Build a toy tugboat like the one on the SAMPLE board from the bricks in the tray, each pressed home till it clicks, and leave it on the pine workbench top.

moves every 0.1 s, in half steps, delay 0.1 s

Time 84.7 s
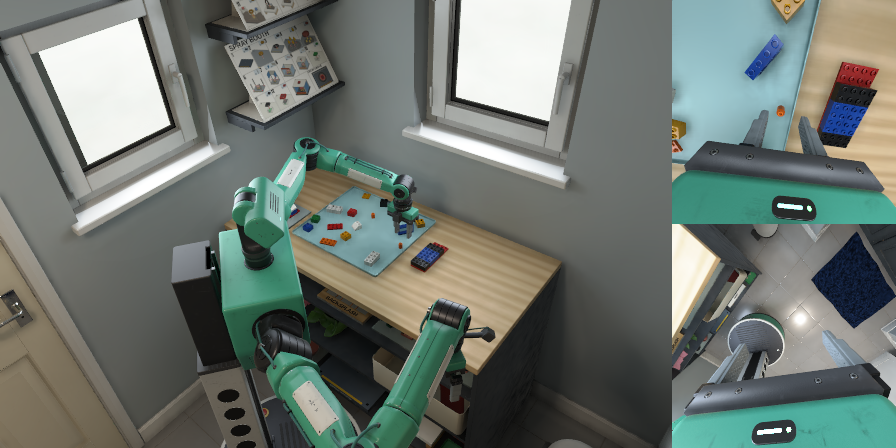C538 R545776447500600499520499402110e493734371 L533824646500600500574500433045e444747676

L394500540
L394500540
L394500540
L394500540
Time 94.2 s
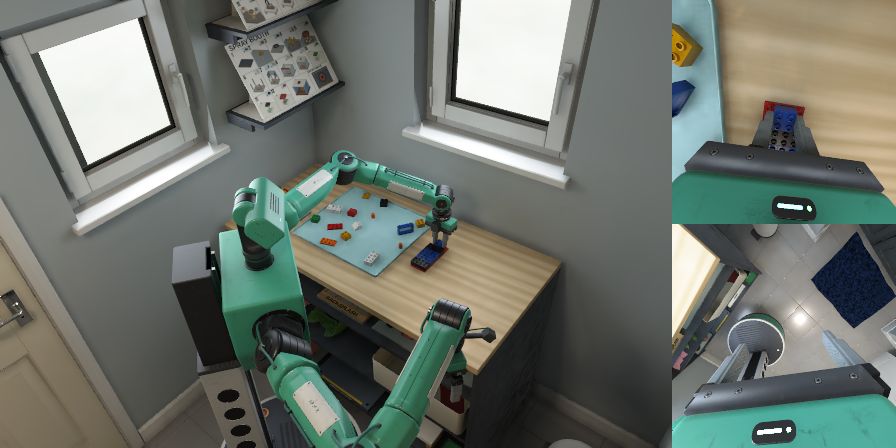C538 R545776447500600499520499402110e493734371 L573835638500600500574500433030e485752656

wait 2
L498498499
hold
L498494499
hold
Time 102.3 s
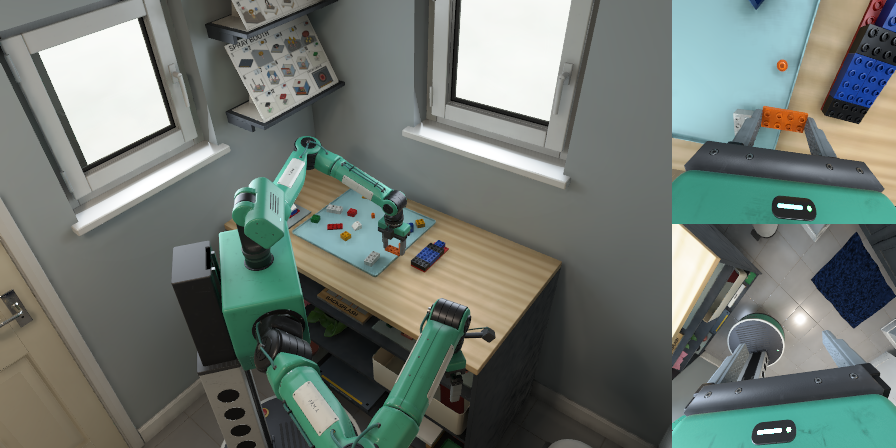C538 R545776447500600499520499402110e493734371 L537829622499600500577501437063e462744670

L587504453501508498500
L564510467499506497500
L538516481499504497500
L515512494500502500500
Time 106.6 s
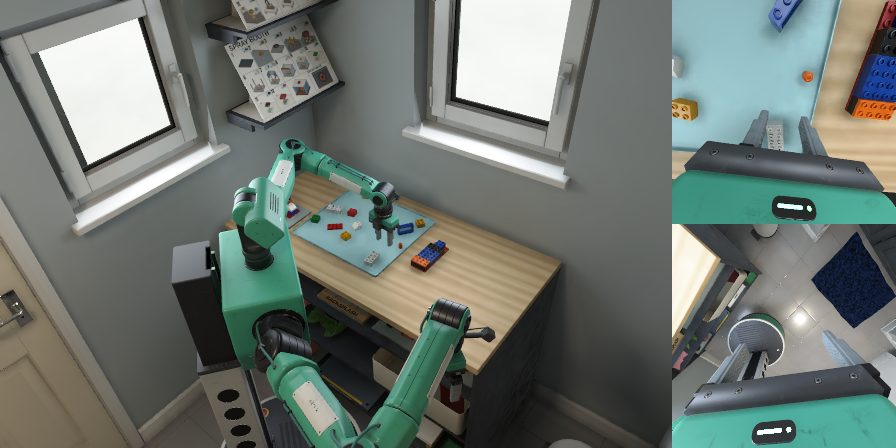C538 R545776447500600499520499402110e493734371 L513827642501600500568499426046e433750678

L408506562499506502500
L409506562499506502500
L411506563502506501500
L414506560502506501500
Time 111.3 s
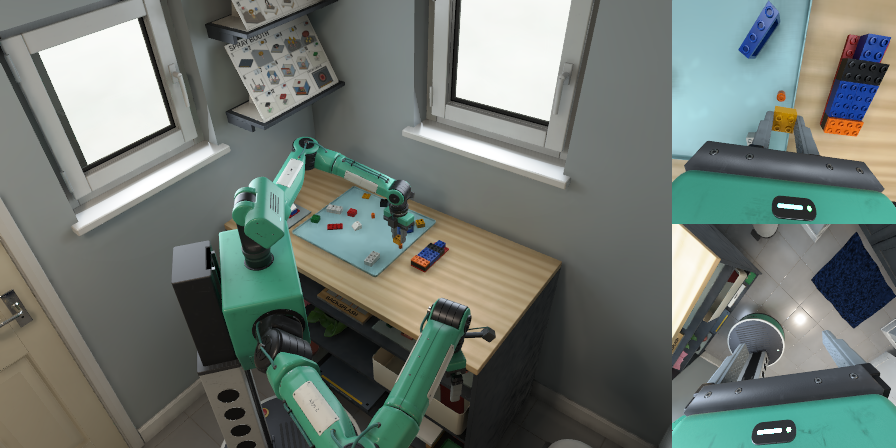C538 R545776447500600499520499402110e493734371 L540825635499600500571501430030e460744671

L587504455
L561510468501496498500
L535516482
L513510494
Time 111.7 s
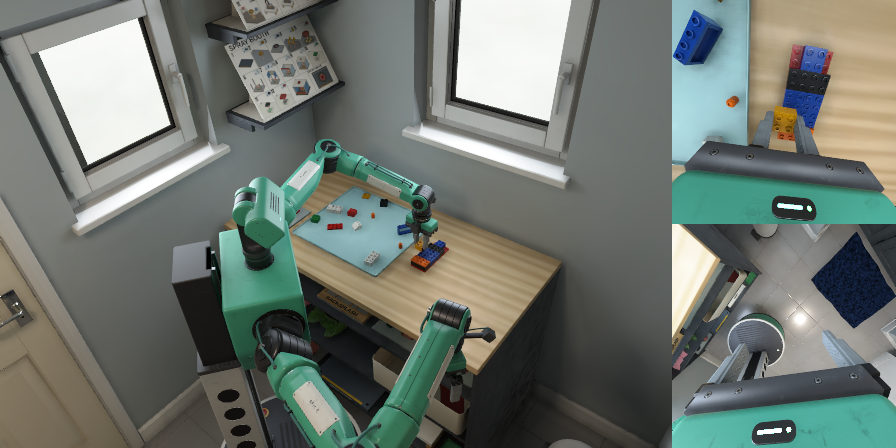C538 R545776446500600499520499402110e493734371 L556828626500600500574500432030e474745664

hold
L497498501500500500500
hold
hold
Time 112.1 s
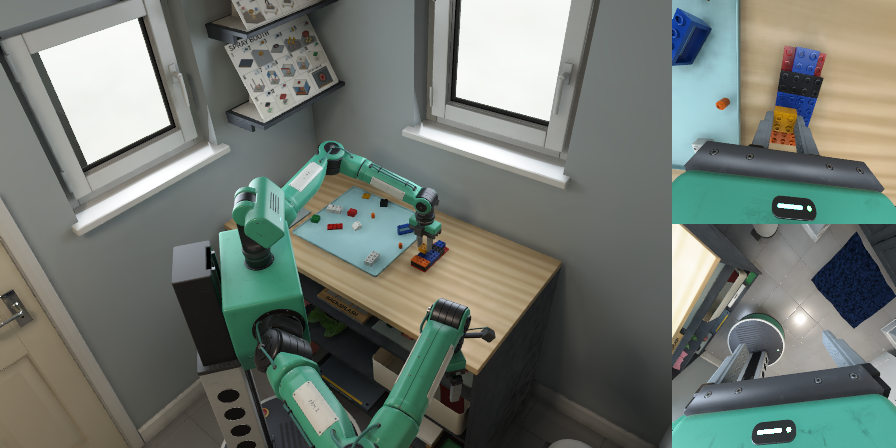C538 R545776447500600499520499402110e493734371 L557828626500600500574500432030e475745663

hold
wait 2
L496498501
hold
L497498501
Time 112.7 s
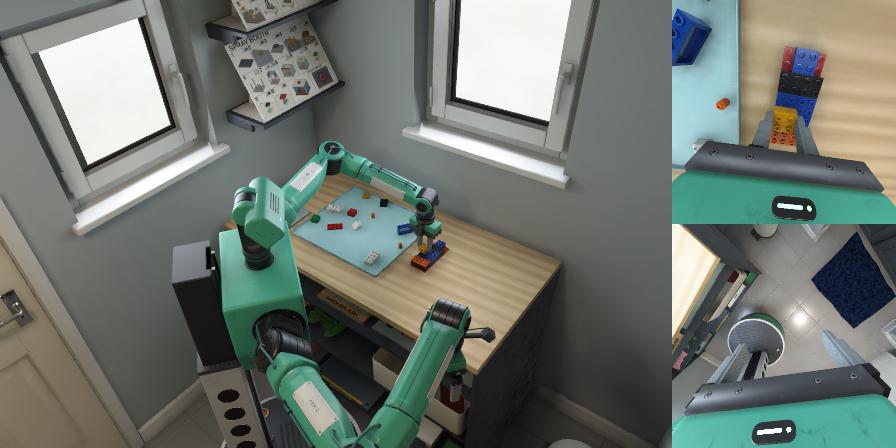C538 R545776447500600499520499402110e493734371 L557828626500600500574500432030e475745663

hold
hold
L498506499
L500512500
L499512502498502499500
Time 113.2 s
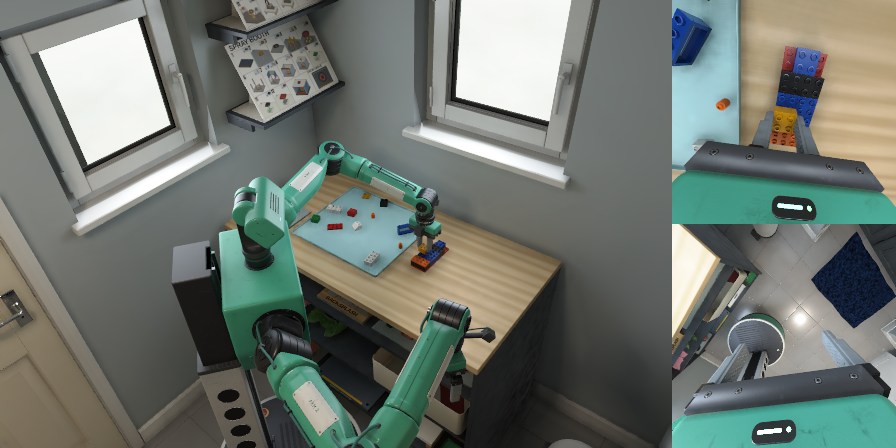C538 R545776447500600499520499402110e493734371 L557830626500600500574500432030e475746663

L499506502
L497504501
L498504499
L498506499
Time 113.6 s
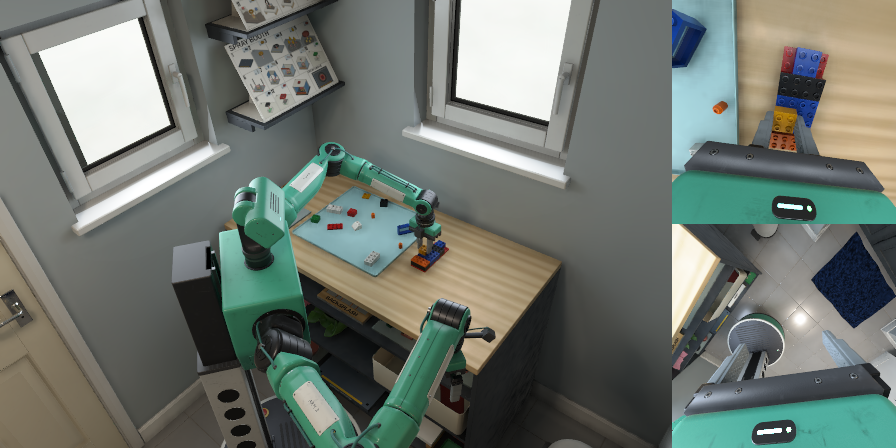C538 R545776447500600499520499402110e493734371 L557831626501600500573499432030e475747663

L498512499
L498516499
L498520499
hold
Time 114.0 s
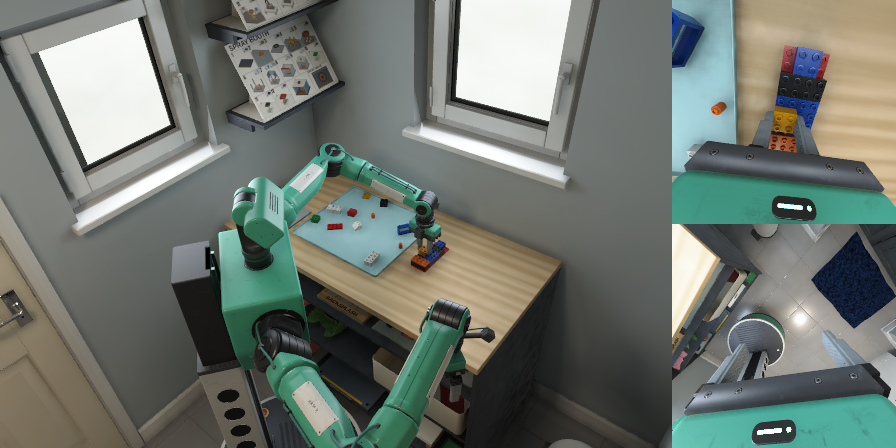C538 R545776446500600499520499402110e493734371 L557832626501600500573499432030e476747663

hold
hold
L497506501
L497498501500500500510
L497496501
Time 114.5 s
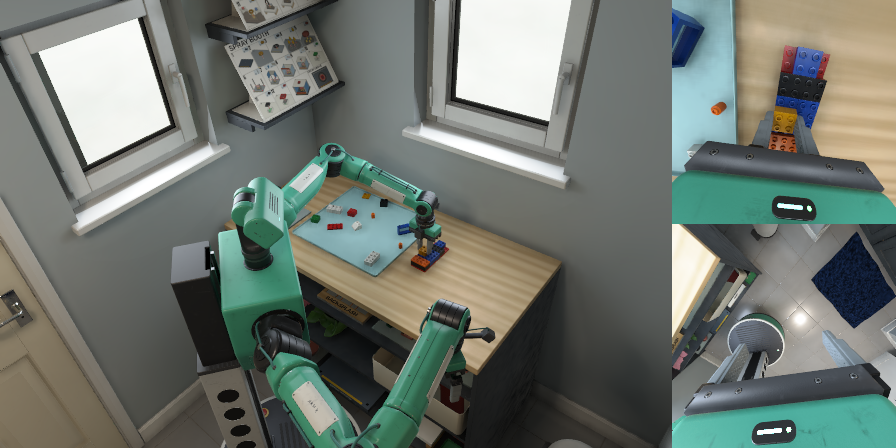C538 R545776447500600499520499402110e493734371 L557832626500600500573500432040e476748663

hold
hold
L496492499
L497476501e501488498
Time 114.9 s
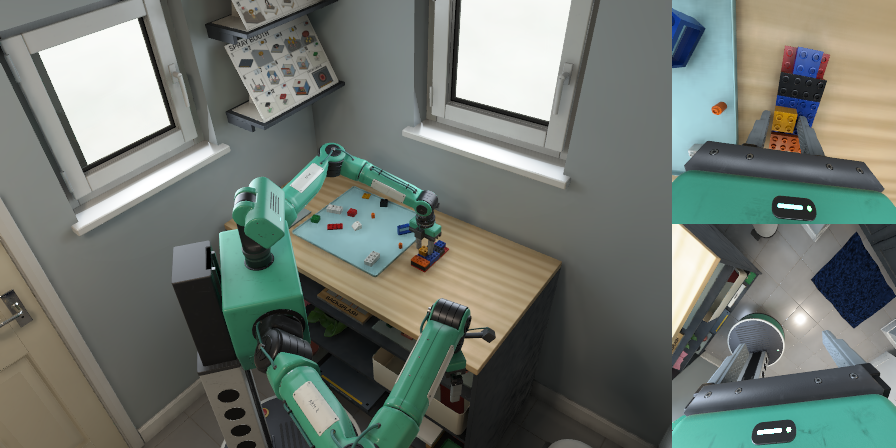C538 R545776446500600499520499402110e493734371 L557831626500600500573500432040e475747663

L499456510500504500505e496480501
L500454544500516500500e485484508
L500466582500526500500e477494513
L502484606500532500500
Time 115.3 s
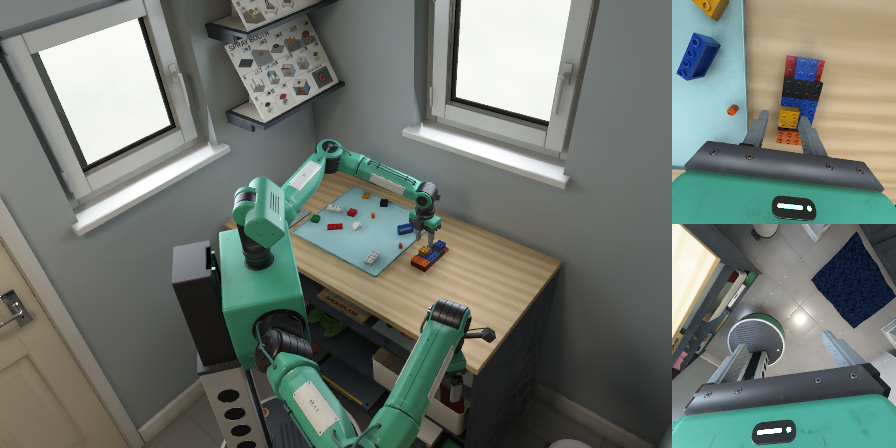C538 R545776446500600499520500402110e493734371 L557823638500600500564500423045e471744665

L503496611500536500500
L503504611500538500500
L502508608500540500500e492512506
L501508604500540500500
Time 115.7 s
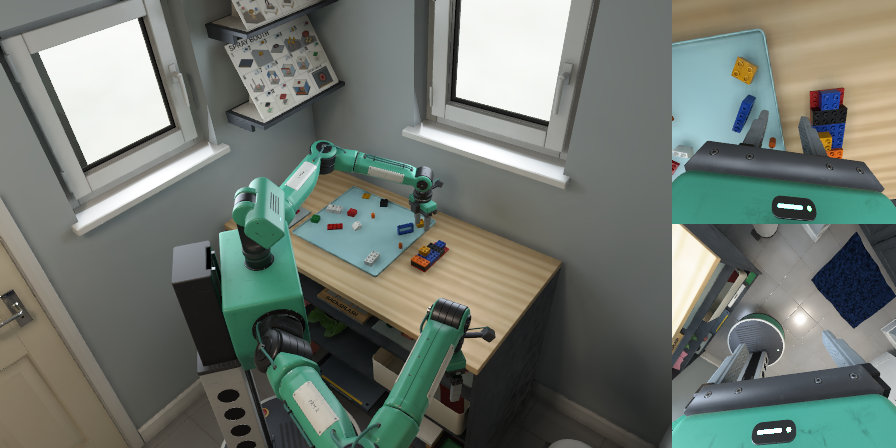C538 R545776447500600499520499402110e493734371 L558824661500600499540499409045e467747668

L500510595500538500500
L499510571502534501500
L501504547503530499500
L501500522503518499500
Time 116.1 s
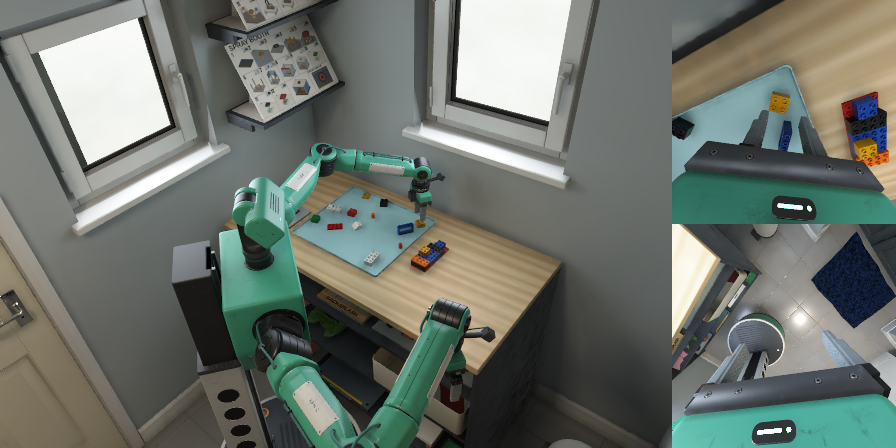C538 R545776447500600499520499402110e493734371 L559826674500600500520500402045e467750668

hold
L498498499
L498498499500500500500
hold
hold
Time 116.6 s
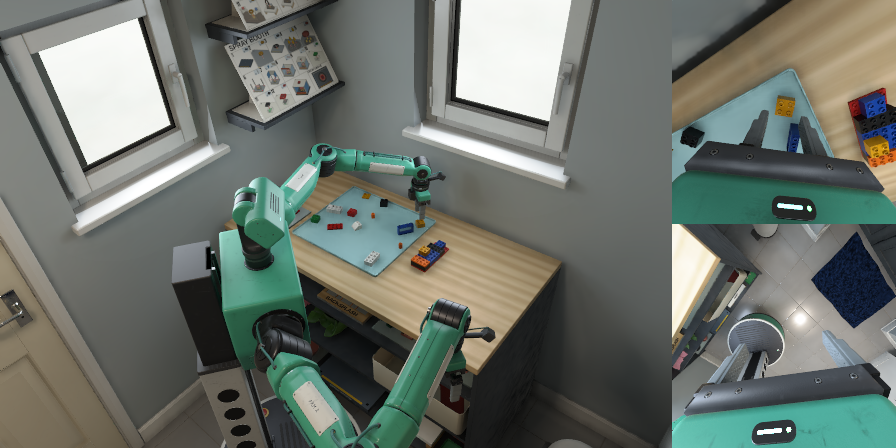C538 R545776447500600499520499402110e493734371 L559826675500600500517500402045e467750668

hold
hold
hold
L499498497
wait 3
L500522500
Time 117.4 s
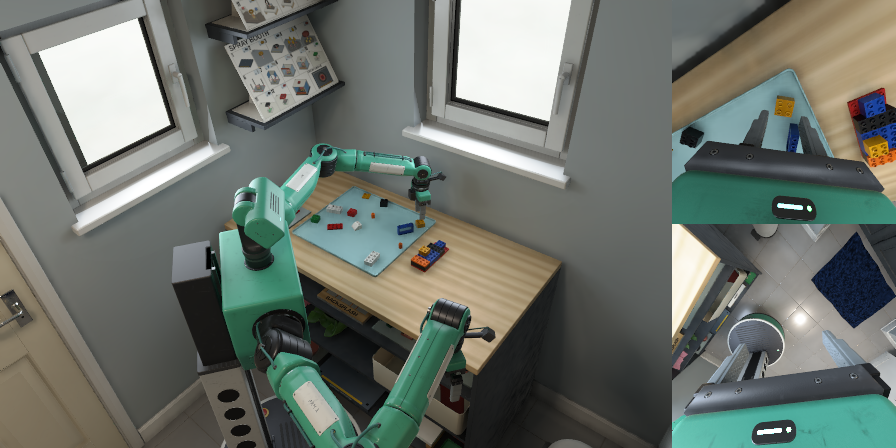C538 R545776447500600499520499402110e493734371 L559826674500600500518500402045e467750668

L501544498
L501548498
L501536498e511512493
L498524499e508508494
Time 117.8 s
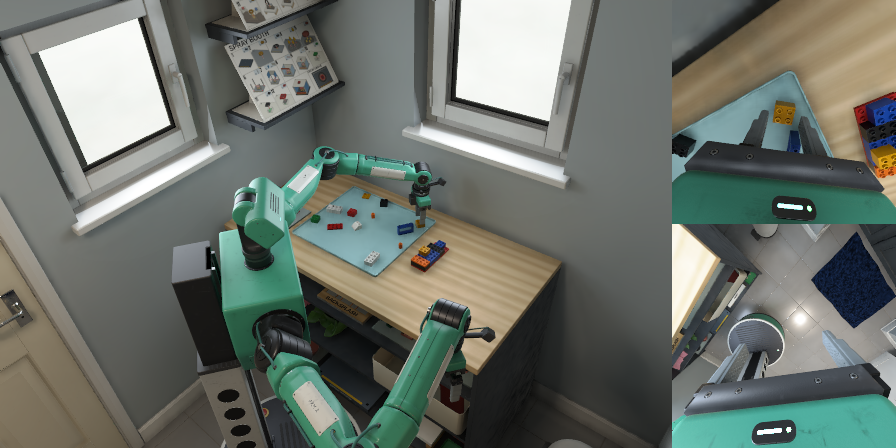C538 R545776447500600499520499402110e493734371 L559834674500600500518500402045e469754667

L498514499e506508496
L498506499e510504495
hold
hold
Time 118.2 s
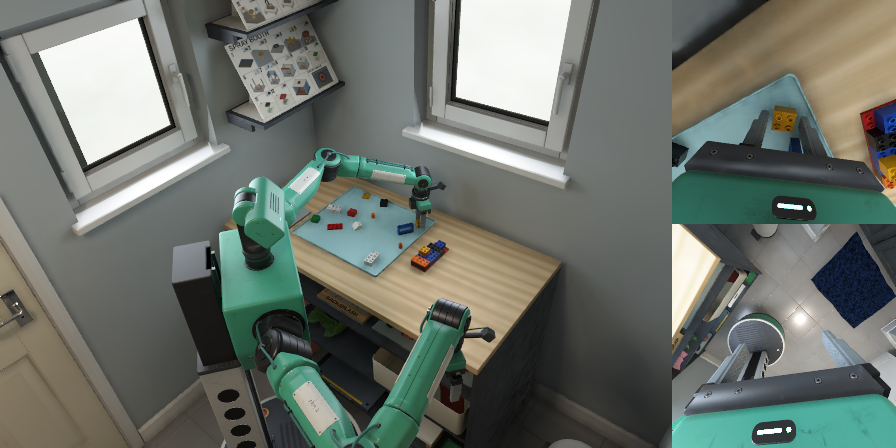C538 R545776447500600499520499402110e493734371 L559837674500600500518500402045e470754667

L498498499500500500472
hold
hold
hold
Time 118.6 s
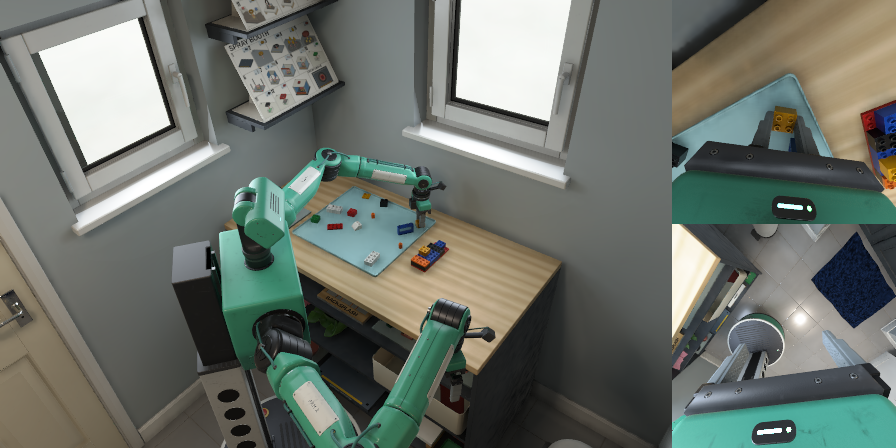C538 R545776447500600499520499402110e493734371 L559837674500600500517500402030e470754667

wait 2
L496474499
L497448497500502500500
L499426485501508498500
L501424466500516500500
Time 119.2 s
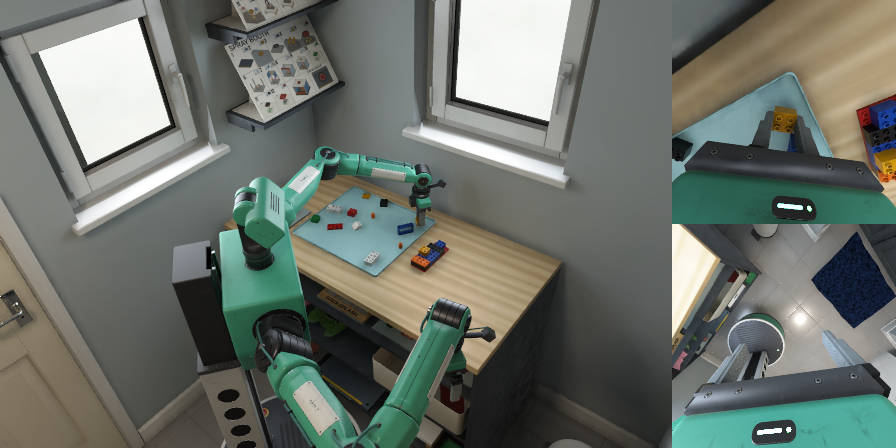C538 R545776447500600499520499402110e493734371 L559831674500600500516500401030e468751668

L501444439500526500500e506474496
L503474415498534499500e511484493
L505494405500540500500e518492489
L505498405500540500500e523494487
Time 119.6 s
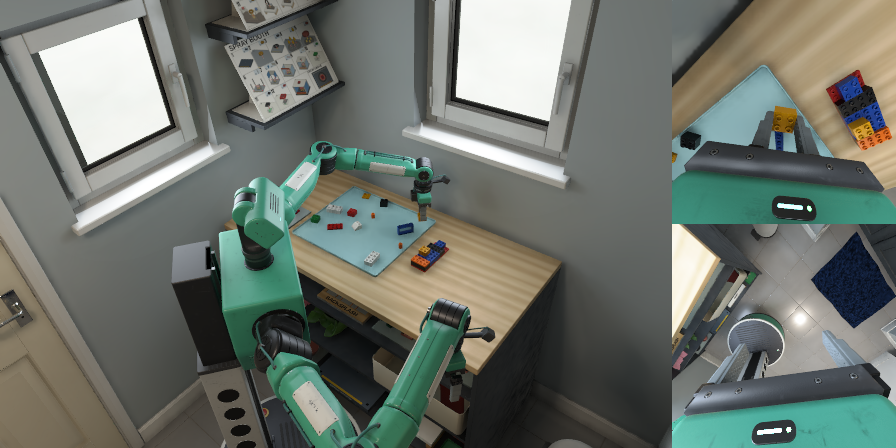C538 R545776447500600499520499402110e493734371 L560821660500600500497500400030e469747667

L505500405500540500500e529498484
L505500405498540499500e529496482
L503500404497540501500
L505500405500540500500
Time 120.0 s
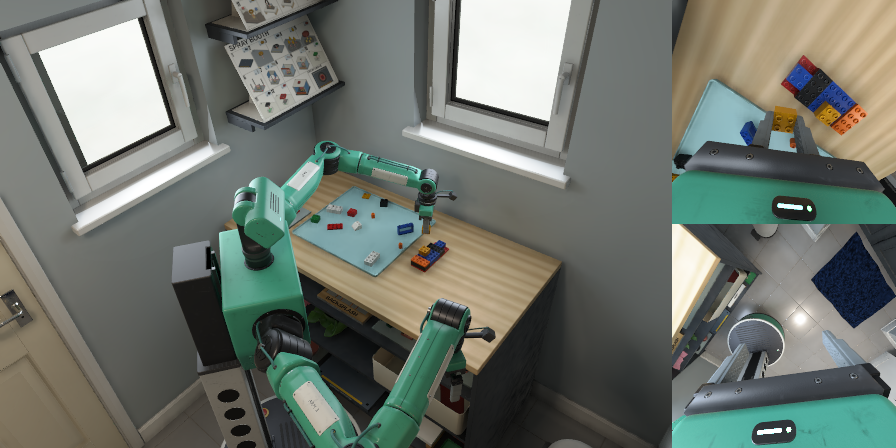C538 R545776447500600499520499402110e493734371 L562822641500600500468500405030e474746664

L504504413500540500500
L503508421498540499500
L501512446498538499500e527504482
L499514472500534500500
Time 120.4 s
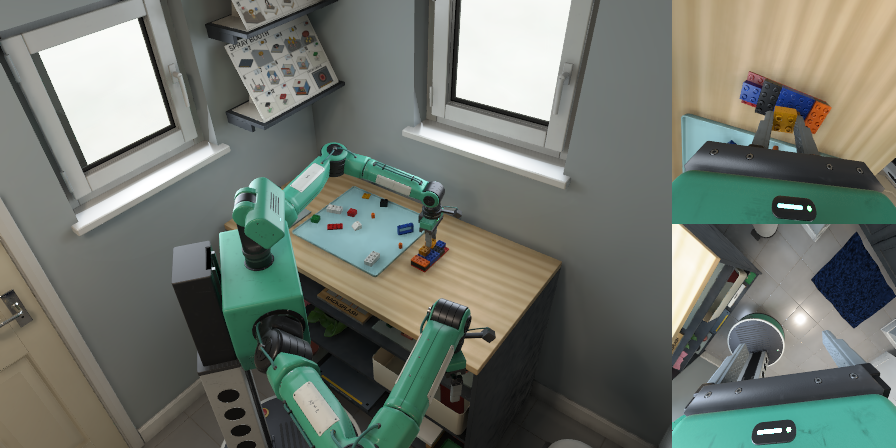C538 R545776446500600499520499402110e493734371 L563823623500600500442500418030e480747660

L497510489500522500500
hold
hold
hold
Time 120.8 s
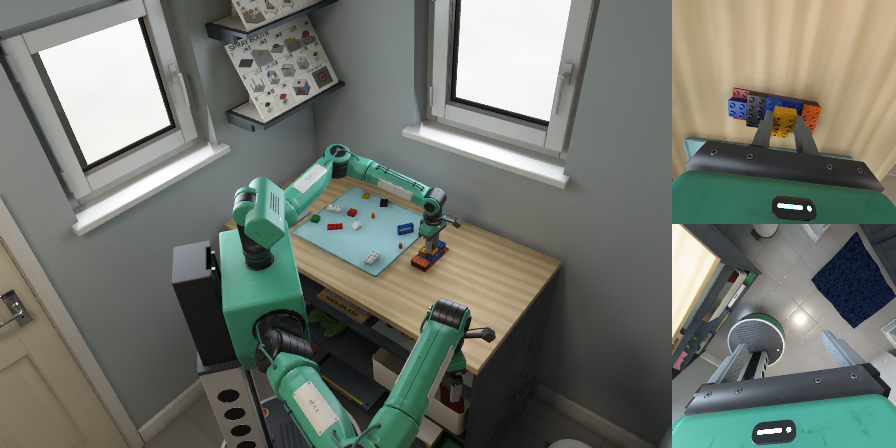C538 R545776446500600499520499402110e493734371 L563825621500600500432500427030e480747660

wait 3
L499498504
hold
L497498501
hold
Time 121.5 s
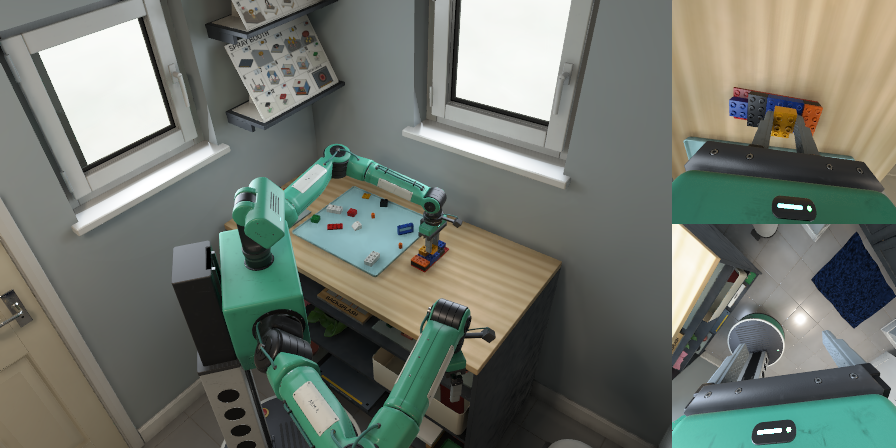C538 R545776447500600499520499402110e493734371 L563825621500600500432500427030e480747660

L498500499
L499504497
L501510496500502500500
L501514498
L498514499
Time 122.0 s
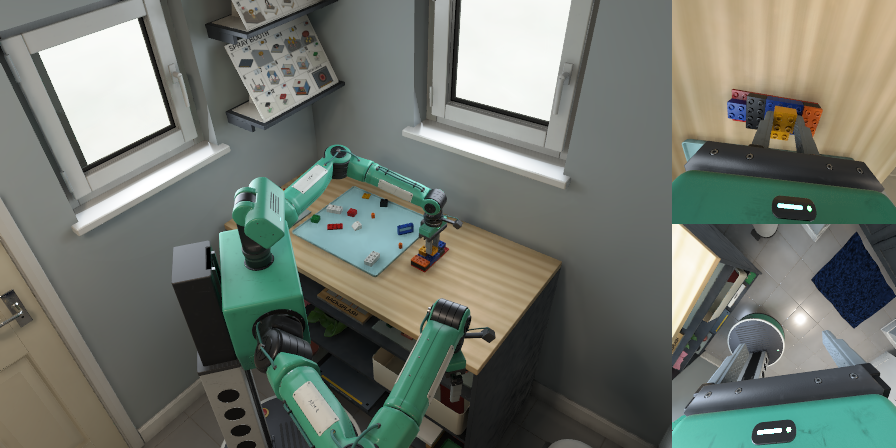C538 R545776446500600499520499402110e493734371 L563827620500600500431500427030e481748659

L497514501
L495512503
L495510503
L497506501
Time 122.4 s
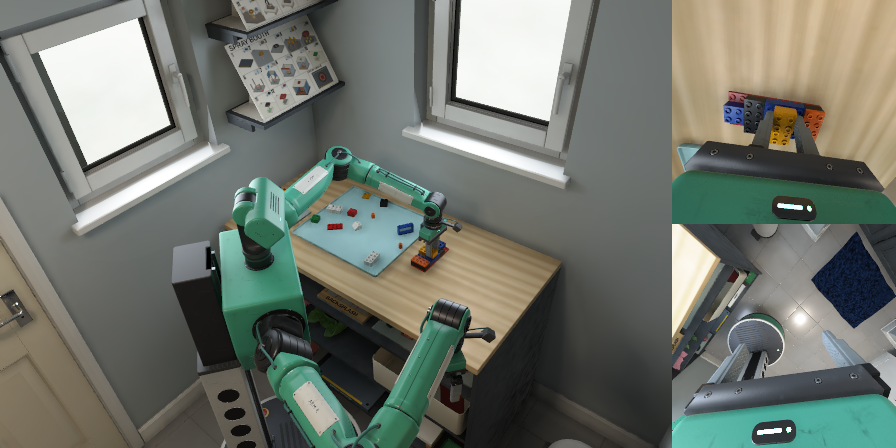C538 R545776447500600499520499402110e493734371 L563830621500600500432500427030e481749659

L498504499
L498504499
L498508499
L497512501
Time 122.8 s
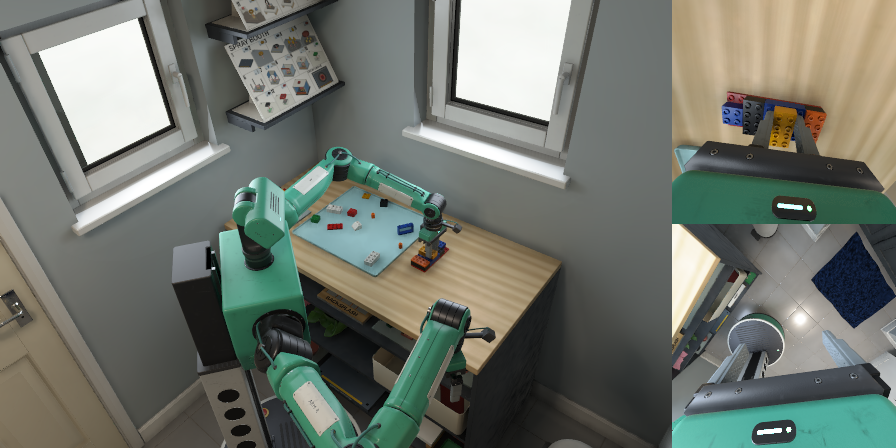C538 R545776446500600499520499402110e493734371 L563831621500600500432500427030e481750659

L497516501
L497520501
L497516501
L497516501500500500500
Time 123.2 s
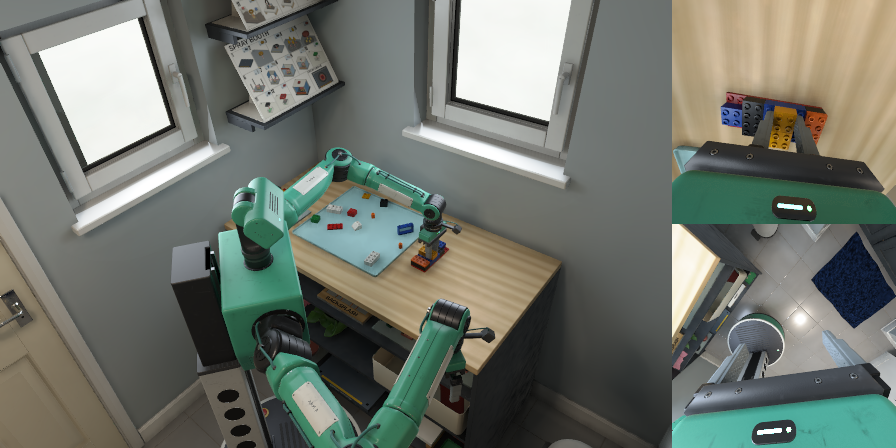C538 R545776446500600500520500402110e493734371 L563832621500600500432500427030e482751659

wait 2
L497506501
L497498501500500500510
L497496501
hold
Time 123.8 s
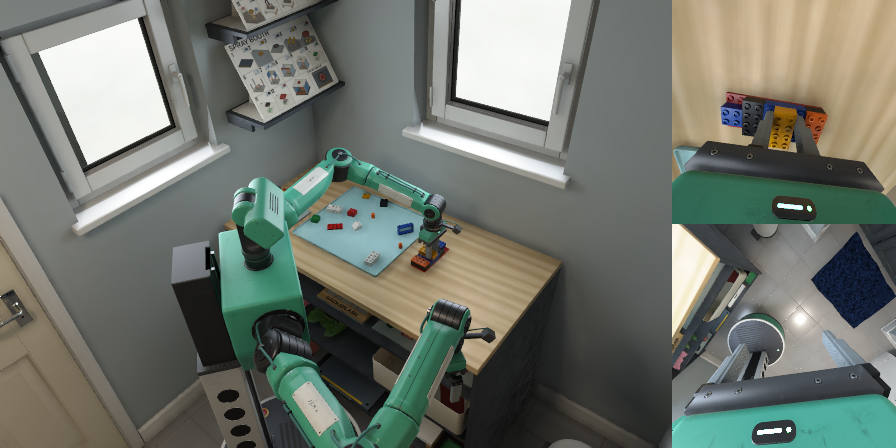C538 R545776447500600499520499402110e493734371 L563832621500600500432500427040e481751659

hold
L498492499e506494496
L496476501e501484498
L489456501500500500537
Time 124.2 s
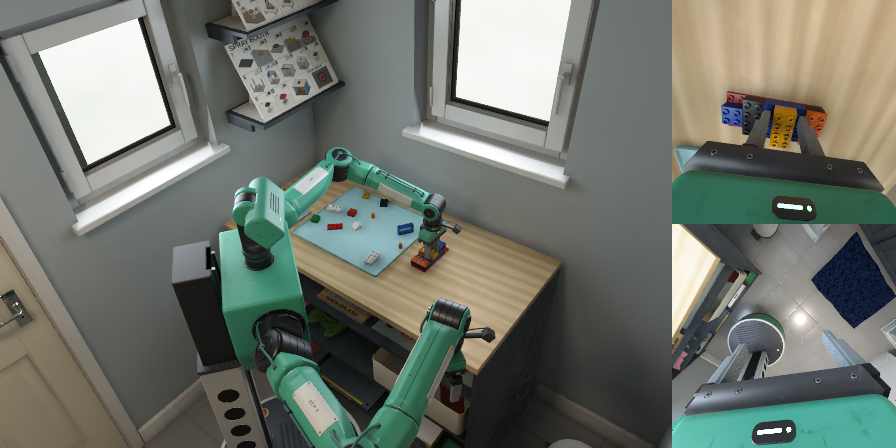C538 R545776446500600499520499402110e493734371 L563831621500600500432500427040e481749659

L454456506500498500500
L417466508
L394484513500494500500e423492546
L392492512500492500500e420494543
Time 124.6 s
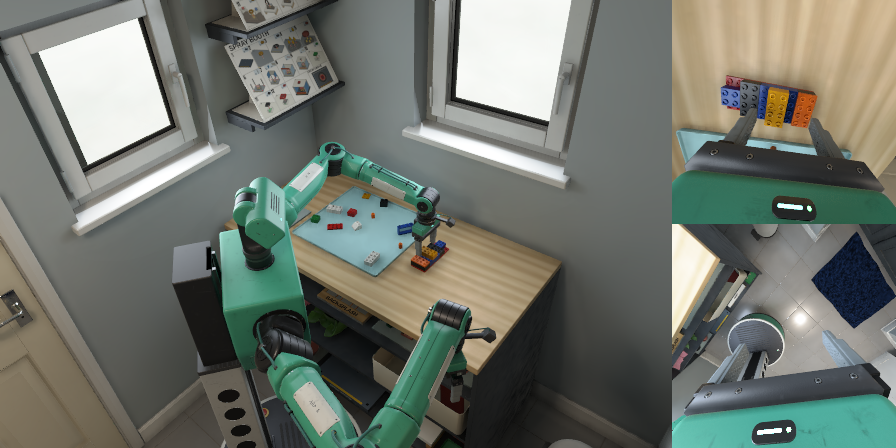C538 R545776447500600499520500402110e493734371 L549823622501600500433501426077e469746667

L393500510499492502500e422502537
L393504510499492502500e419508534
L391506512499490502500e413510532
L391508512500490500500
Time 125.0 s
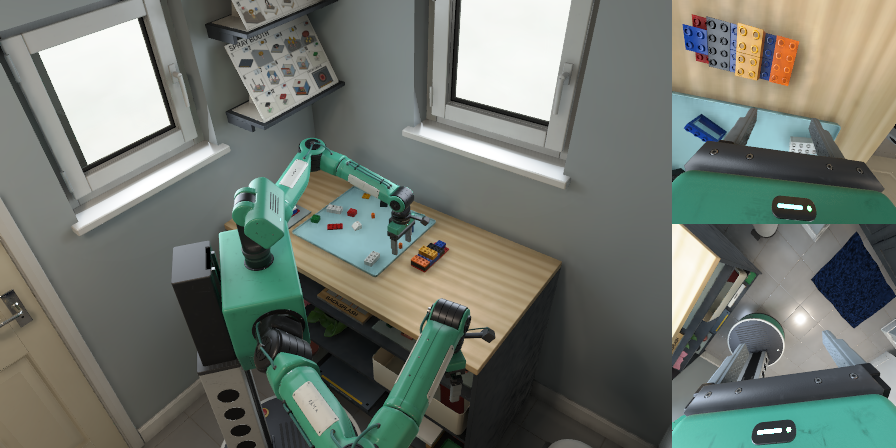C538 R545776447500600499520499402110e493734371 L530823624500600500437500422077e451746674

L398514510500492500500
L408520509499494502500
L437524506499494502500
L465524503
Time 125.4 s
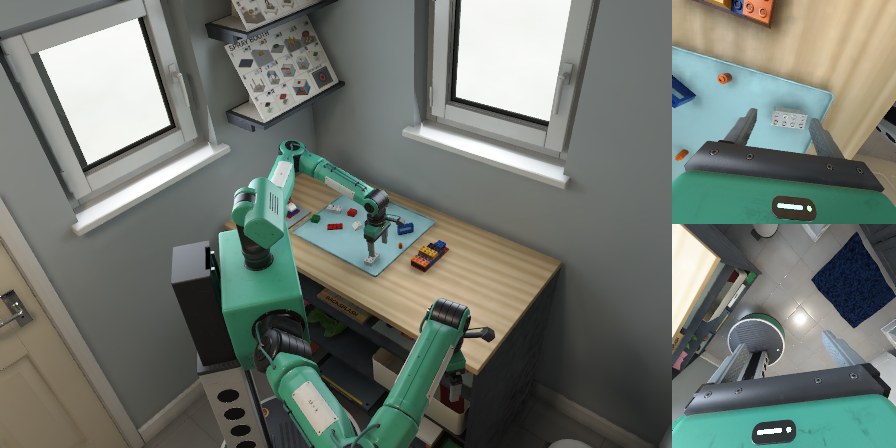C538 R545776447500600499520499402110e493734371 L509827626500600500442500418077e434751678

L487516500
hold
L498498499
hold
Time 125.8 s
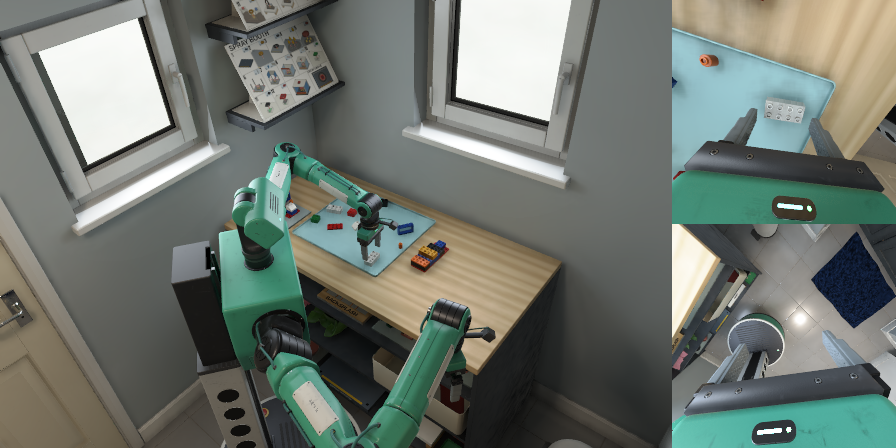C538 R545776447500600499520499402110e493734371 L507829626500600500443500418077e433752679

L498502499
L501522498
L501540498
L501538498
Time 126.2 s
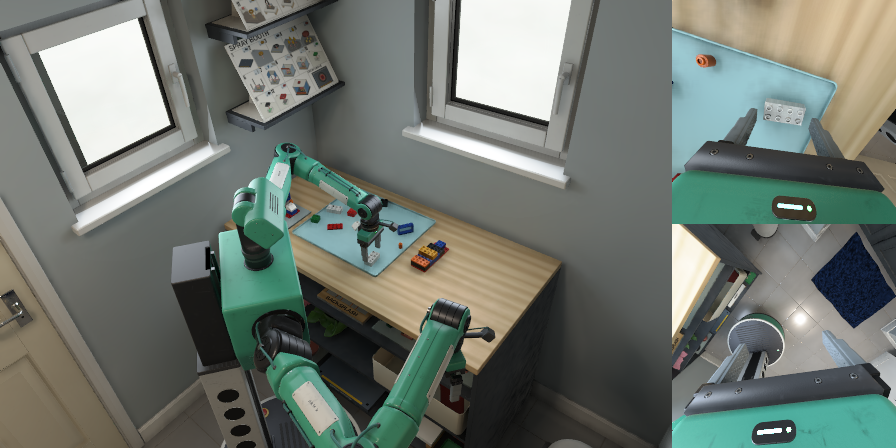C538 R545776447500600499520499402110e493734371 L508834626500600500443500418077e435753678

L500524500
L498510499
hold
hold
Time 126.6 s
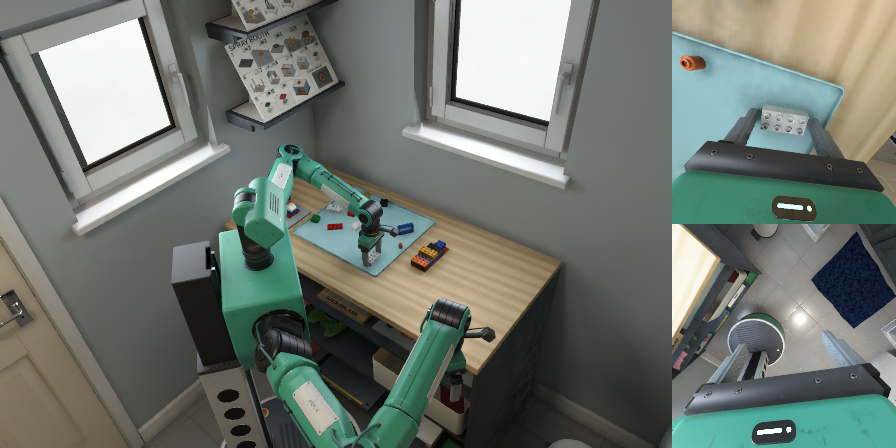C538 R545776447500600499520499402110e493734371 L508837626500600500443500418077e436754678

L497498501500500500472
hold
hold
hold
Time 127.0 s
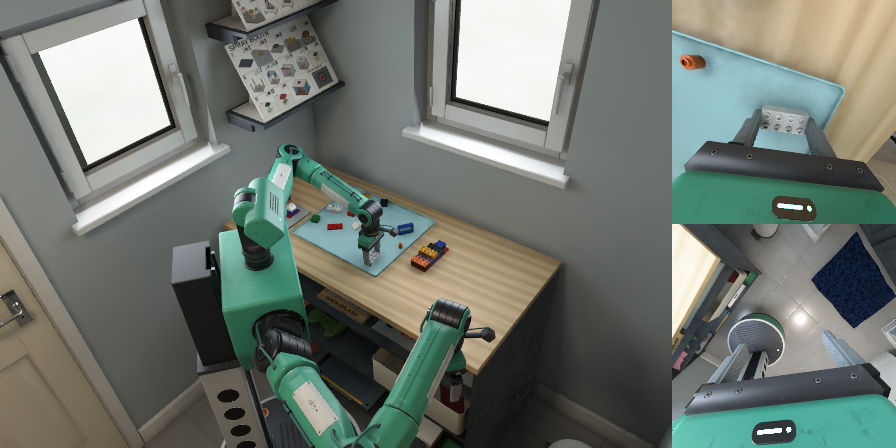C538 R545776447500600499520499402110e493734371 L508837626500600500443500418062e436754678

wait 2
L498480499501496498500
L501458498501490498500e496486501
L509442499500480500500e500480500
L519440500499470502500e514476496
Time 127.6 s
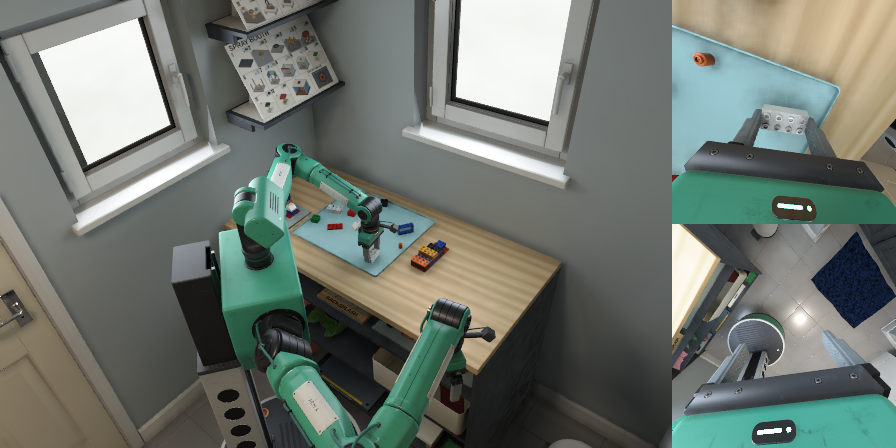C538 R545776447500600499520499402110e493733371 L509829626500600500451500413062e435751678

L537448502500464500500e527482494
L554460503500462500500
L563478502500462500500
L566490503500462500500
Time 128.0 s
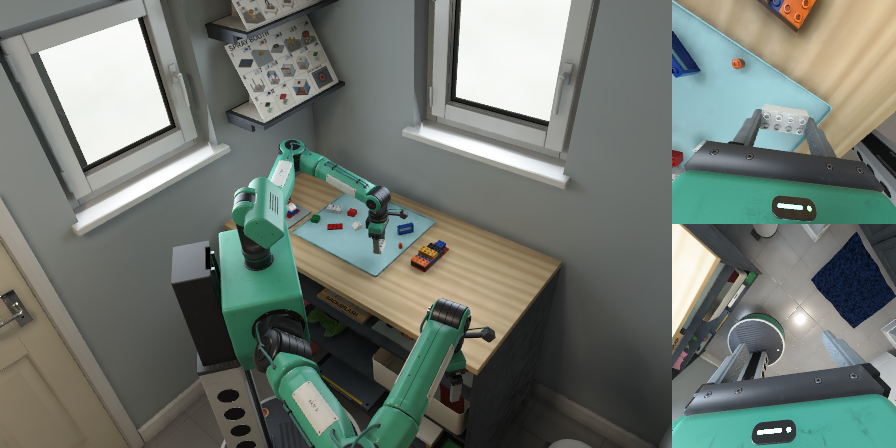C538 R545776447500600499520499402110e493734371 L521822627500600500477500403062e442748677

L566496503500460500500
L568498504501460498500
L569498502501460498500e562490479
L568498504501460498500e563486475
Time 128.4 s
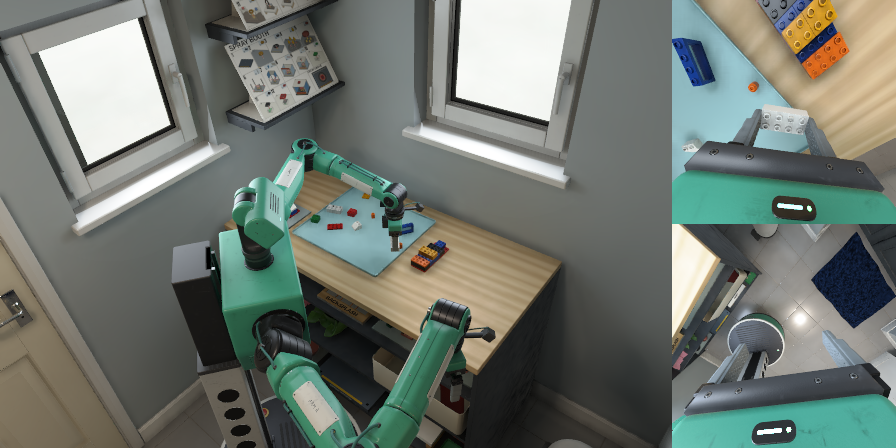C538 R545776447500600499520499402110e493734371 L535822628500600500506500400062e454746673

L568498504501460498500
L568498504501460498500
L568498504500460500500
L568498504500460500500
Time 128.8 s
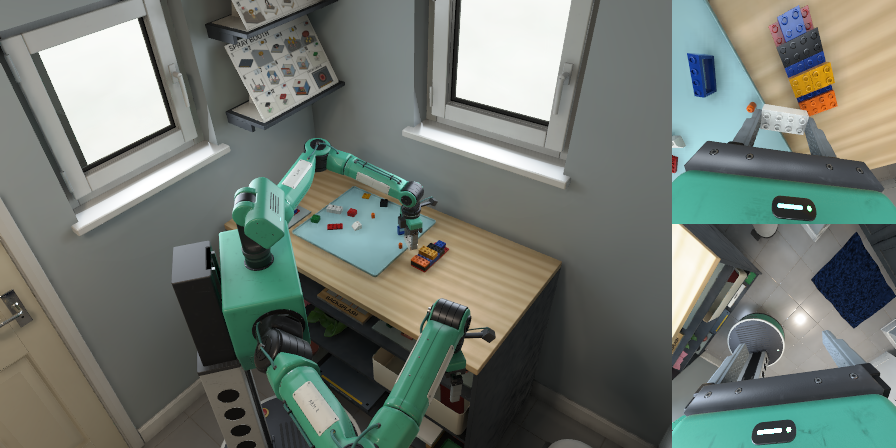C538 R545776447500600499520499402110e493734371 L550822629499600500534500406062e466745668

L566502503501462498500
L563502502501462498500
L554504501501462498500e548502470
L542508501500462500500e541498472
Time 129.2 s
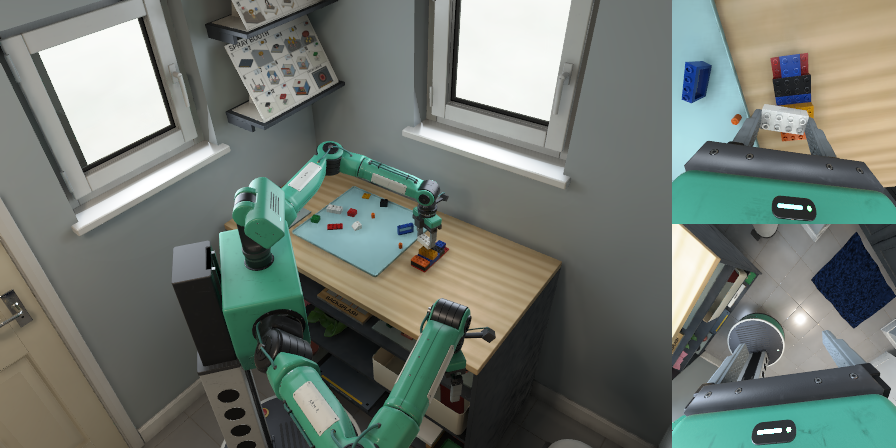C538 R545776447500600499520499402110e493734371 L561823629500600500556500417062e476746662

L527510503502464501500
L512510502501466498500
L502508501501478498500
hold
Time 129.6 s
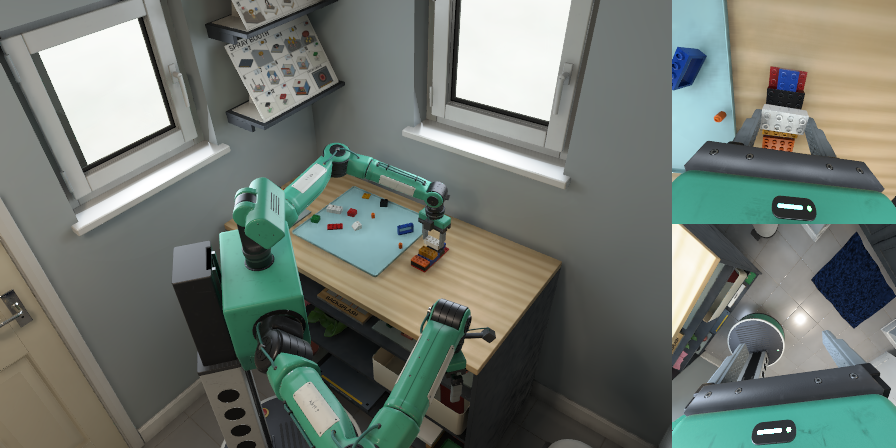C538 R545776447500600499520499402110e493734371 L565825629500600500573500432062e480746660

hold
hold
L499504502500502500500
L499510504
L499514502
